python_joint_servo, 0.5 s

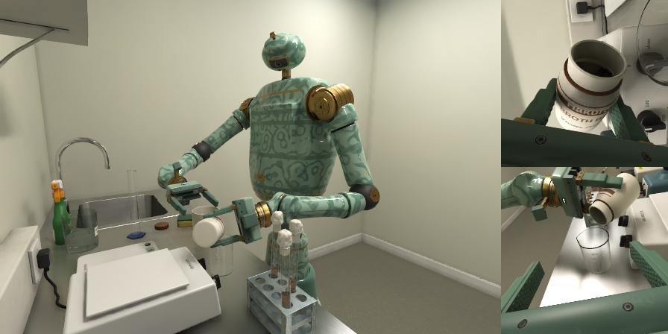R joints 50 20 -71 73 -71 61 -104, 422 71 158, -20 92 -32, 98 22 0, 109. L joints -15 17 -3 114 -160 17 -120, 459 249 150, 96 -21 -17, -10 32 -94, 61. Torso joints 511. Camera 697 823 406, -52 -84 -15, -85 53 0
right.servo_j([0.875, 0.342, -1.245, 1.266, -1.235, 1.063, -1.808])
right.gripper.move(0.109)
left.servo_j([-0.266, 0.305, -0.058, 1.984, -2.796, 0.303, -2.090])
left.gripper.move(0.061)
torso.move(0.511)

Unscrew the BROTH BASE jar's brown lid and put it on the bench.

left.servo_j([-0.307, 0.270, -0.068, 1.980, -2.771, 0.160, -2.241])
left.gripper.move(0.051)
